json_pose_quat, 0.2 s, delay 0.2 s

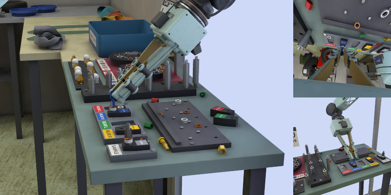R 711 -412 876, -6 70 -71, -100 -8 0, 14. Camera -410 -229 1208, 93 -20 -29, -21 -98 0
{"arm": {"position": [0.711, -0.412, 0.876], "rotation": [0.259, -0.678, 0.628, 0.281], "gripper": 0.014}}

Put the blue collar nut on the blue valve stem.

{"arm": {"position": [0.711, -0.412, 0.865], "rotation": [0.259, -0.678, 0.628, 0.280], "gripper": 0.011}}
